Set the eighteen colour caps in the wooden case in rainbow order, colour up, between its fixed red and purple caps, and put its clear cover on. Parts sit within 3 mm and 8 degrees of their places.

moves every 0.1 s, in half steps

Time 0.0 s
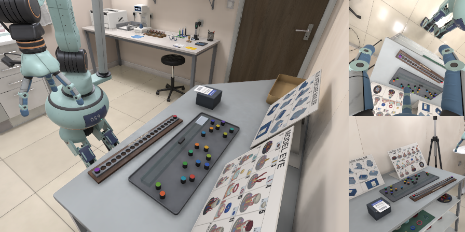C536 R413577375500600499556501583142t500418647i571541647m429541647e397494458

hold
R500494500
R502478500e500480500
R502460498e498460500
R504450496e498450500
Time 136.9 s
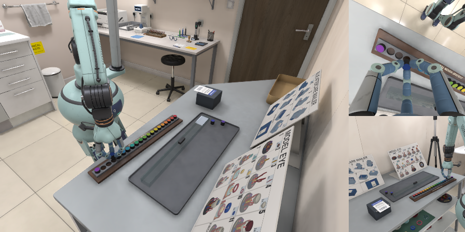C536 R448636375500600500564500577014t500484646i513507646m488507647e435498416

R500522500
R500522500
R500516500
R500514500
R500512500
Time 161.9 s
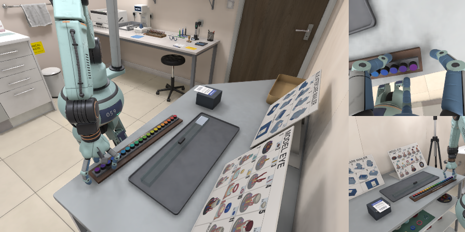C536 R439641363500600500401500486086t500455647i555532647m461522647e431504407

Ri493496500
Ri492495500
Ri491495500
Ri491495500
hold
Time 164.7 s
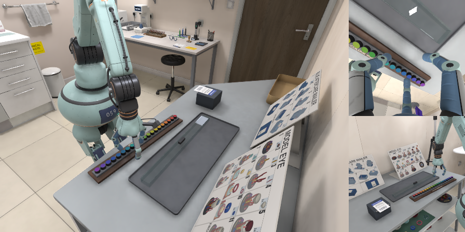C536 R468629376499600500448500415077t500454647i540523647m460523647e443497422

R541500518500464498500
R541500520500464500500
R541500518500464500500
R541500518500464498500
R541500518500464498500
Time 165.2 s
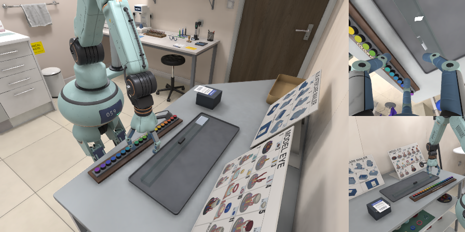C536 R481629382500600500484500401077t500454647i540523647m460523647e448498425

R541500518500464500500
R539502518502464500500
R541502520502464500500
R541500518500464500500
R541498518500464500500
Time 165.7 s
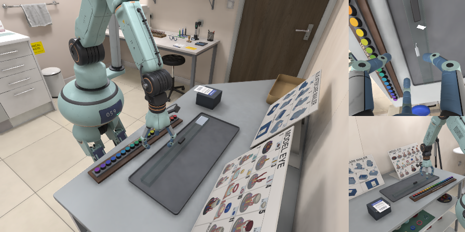C536 R492629387499600500519500402077t500454647i540523647m460523647e453500427

R541500518500464498500
R539502518500464498500
R541500518500464500500
R541498520500464500500
R541500518500466500500
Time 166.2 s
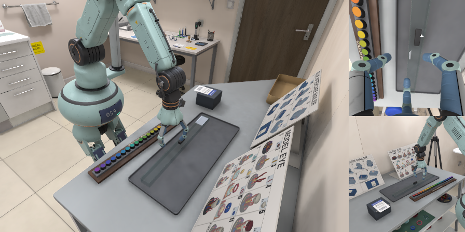C536 R503629392500600500551500414077t500454647i540523647m460523647e458502430

R541502518502464500500
R541502518502464500500
R541506518500464498500
R539516518500464498500
R533526516500470500500
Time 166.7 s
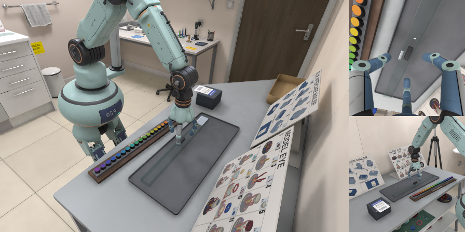C536 R515630397500600500577500436077t500454647i540523647m460523647e464506431

R523534509500482500500
R512530505500490498500
R504514502
hold
R498500500500500500500
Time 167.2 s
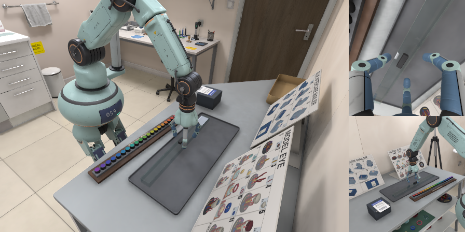C536 R518636398500600500583500444077t500454647i540523647m460523647e468510431

hold
hold
R500512500500502500500
R500524502
R500528502500502500500
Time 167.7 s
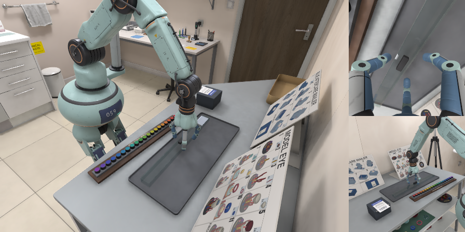C536 R518639398500600500582500443077t500454647i540523647m460523647e469511430

R498526502
R498520500
R500516500
hold
hold
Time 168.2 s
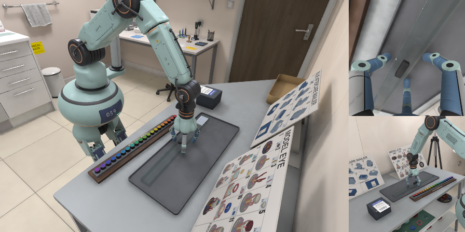C536 R518644398500600500582500443077t500454647i540523647m460523647e471514429

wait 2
Rt500508501i493496500m507496500
hold
Rt500508501i493496500m507496500
Rt500509500i495497500m505497500
Rt500509499i497498499
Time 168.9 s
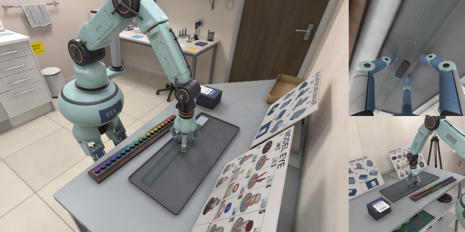C536 R518644399500600500582500443061t500462648i534520647m467520647e471514429

Rt500510499
Rt500511498i497498499m503497499
Rt500511498i496496499m504495498
Ri495493499m504493498
Ri495491498m504491498
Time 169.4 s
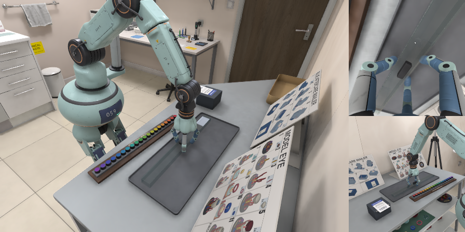C536 R518644399500600500582500443056t500468648i532521647m468521647e471514429

Ri495490498m505490498
Ri495490498m505490498
hold
R500498500
R500494500
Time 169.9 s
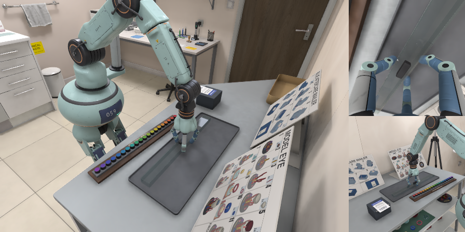C536 R518643398500600500582500443055t500466649i531519647m468519647e471514429

R500490500
R500488500
hold
hold
hold
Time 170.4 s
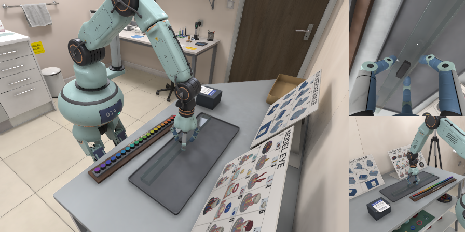C536 R518641399500600500582500443055t500466649i531519647m468518647e470513430

R500478500
R496458500
R474452501502502504500
R448458501506504506500
R426474502508506508500
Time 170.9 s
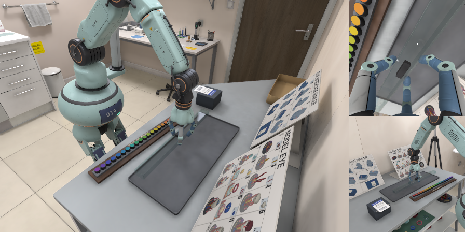C536 R512632399498600502581502442055t500466649i531518647m468518647e464506431

R410492505509506512500
R406500505509504514500
R406500503509506512500
R406500503509506512500
R408502505509504512500
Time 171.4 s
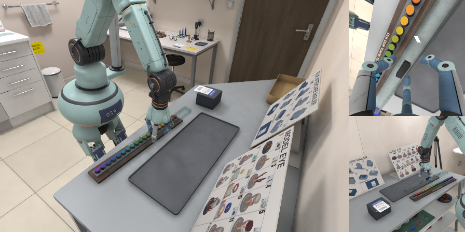C536 R486631400489599510577515438055t500466649i531518647m468518647e455500429

R432512504507504510500
R458518502
R482514501500500504500
hold
R500500500500500502500
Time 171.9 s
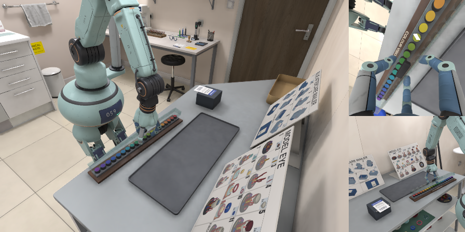C536 R475634401484598513575520437055t500466649i531518647m468518647e453500427

R500500500
R500502500
R502510500
R504518502
R502522502
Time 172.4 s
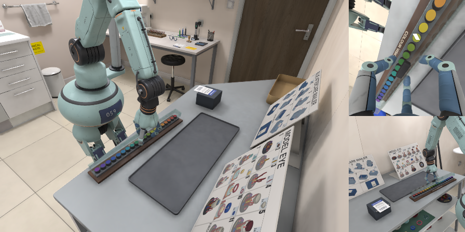C536 R475636401484598513575521437055t500466649i531518647m468518647e454501426

R500522500
R500518500
R500512500
R500506504
R498502508
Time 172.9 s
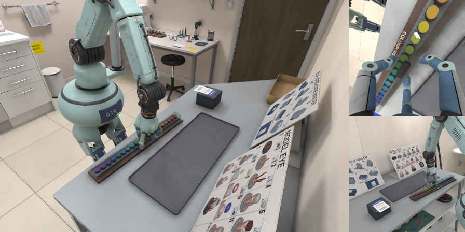C536 R476641401484598513575521437055t500466649i531518647m468518647e456504424

R496500508
R496500508498500498500
R496500506494500492500
R496500504487500485500
R494504504485502481500
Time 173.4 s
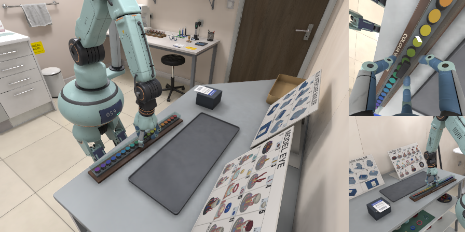C536 R475641403490599508576513436055t500466649i531518647m468518647e454501426

R494506504485500481500
R496508502489500489500
R498508500494500494500
hold
hold
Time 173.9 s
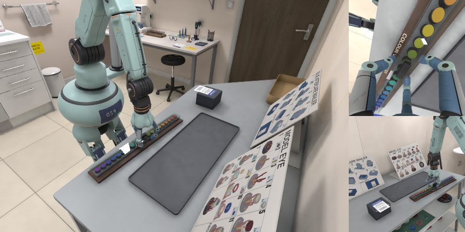C536 R474642403500600500577500436055t500466649i531518647m468518647e452499428

Rt500508498i499500500m501500500
Rt500503499i499500500
Rt500499500i501500500m499500500
Rt500496500i503500500m497500500
Rt500494500i505501500m495501500
Rt500481498i516508500m484508500
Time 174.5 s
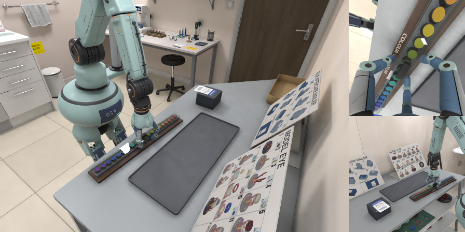C536 R474643403500600500577500436063t500462648i534520647m465520647e453499427

Rt500478498i519510500m481510500
Rt500485499i513507500m487507500
Rt500494499i504502499m496502499
Rt500500499
Rt500501500
R500498500t500501500
R500494500
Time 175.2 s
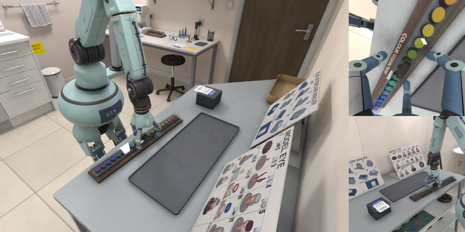C536 R474642403500600500577500436095t500444647i548527646m452528646e453499428

R500486500
R500480500
R500474500
R500466500
R500448500
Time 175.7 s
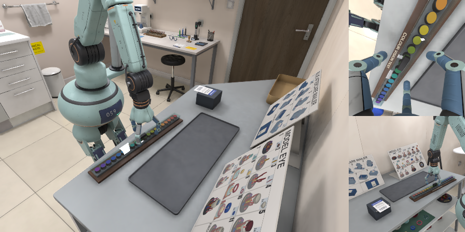C536 R474635403500600500577500436095t500445647i548527646m452528646e449495431

R500432500
R500424500
R500426500
R500442500
R500464500
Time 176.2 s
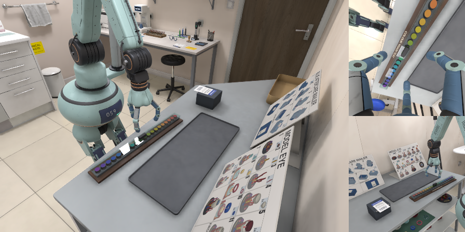C536 R474617403500600499577500436095t500445647i548527646m452528646e438485441

R500482500
hold
hold
hold
hold
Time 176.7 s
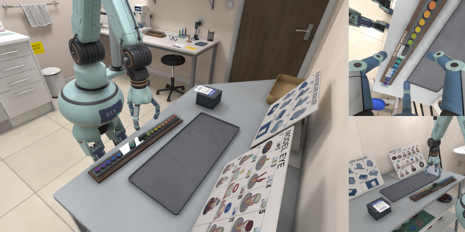C536 R474615403500600500577500436095t500445647i548527646m452528646e437484443

hold
hold
hold
hold
hold
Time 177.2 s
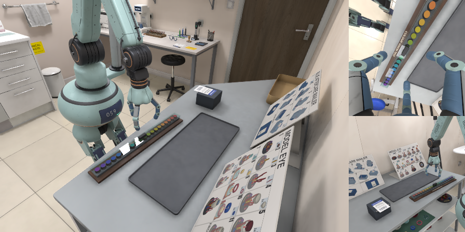C536 R474615403500600500577500436095t500445647i548527646m452528646e437485443

done
